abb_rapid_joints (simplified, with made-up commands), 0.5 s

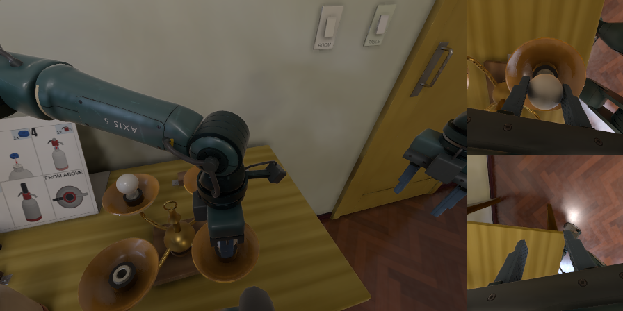R joints 122 68 -117 114 -79 88 93, 401 -321 215, 1 0 -100, -76 -64 -1, 54. L joints 107 23 -102 124 -80 77 -160, 313 40 175, 0 0 -100, -98 -21 0, 45. Torso joints 349. Base. Camera 114 7 528, 77 7 -63, 9 -100 0
T_ROB_R: MoveAbsJ [122.0,68.4,-116.6,114.1,-78.8,88.2,92.8], v10, fine, tool0;
T_ROB_R: g_MoveTo 53.8;
T_ROB_L: MoveAbsJ [107.1,23.3,-102.3,123.6,-79.7,77.0,-160.4], v10, fine, tool0;
T_ROB_L: g_MoveTo 45.0;
Set_torso [349.2];
Set_base [0.0,0.0,0.0];

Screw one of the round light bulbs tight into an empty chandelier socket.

T_ROB_L: MoveAbsJ [107.1,23.4,-102.4,123.7,-79.9,76.9,-159.9], v10, fine, tool0;
T_ROB_L: g_MoveTo 60.0;
